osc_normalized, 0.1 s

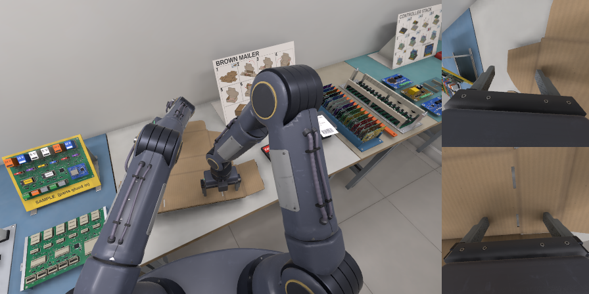R 403 -77 815, 0 0 -100, 1 -100 0, 110. L 658 157 850, 8 61 -79, 2 -79 -61, 82. Base. Head -10 52. Camera 45 -13 1544, 61 -11 -79, -17 -98 0

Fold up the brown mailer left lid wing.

[0.001, -0.003, -0.001, 0.000, 0.000, 0.000, -1.00, 0.002, 0.022, -0.032, -0.178, 0.032, 0.014, -0.48, 0.000, 0.000, 0.001, 0.000, 0.000]
